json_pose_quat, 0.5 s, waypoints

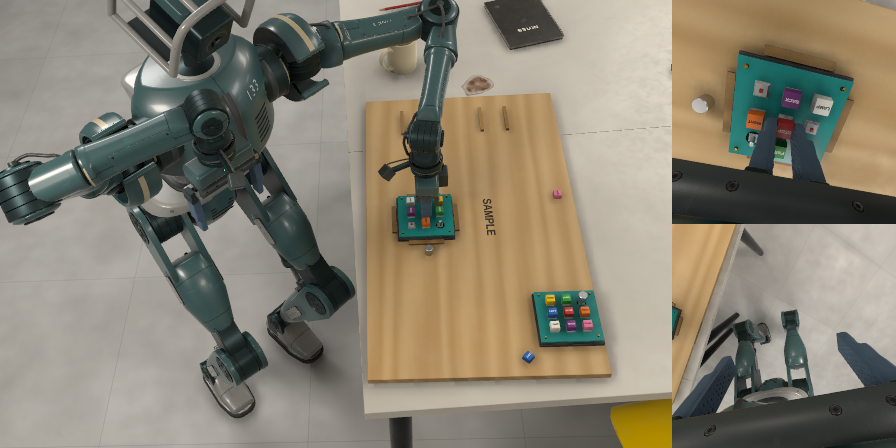R 322 -144 373, 0 0 -100, 0 -100 0, 110. L 368 287 57, 1 0 -100, -74 67 0, 16. Base. Camera 1239 -591 1450, -53 38 -76, 66 75 -8
{"right": {"position": [0.322, -0.144, 0.373], "rotation": [0.001, -1.000, 0.000, 0.000], "gripper": 0.110}, "left": {"position": [0.368, 0.287, 0.057], "rotation": [0.004, -0.403, 0.915, -0.001], "gripper": 0.016}, "base": [0.000, 0.000, 0.000]}

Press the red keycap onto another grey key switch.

{"left": {"position": [0.369, 0.286, 0.037], "rotation": [0.004, -0.402, 0.916, 0.000], "gripper": 0.000}, "base": [0.000, 0.001, 0.000]}
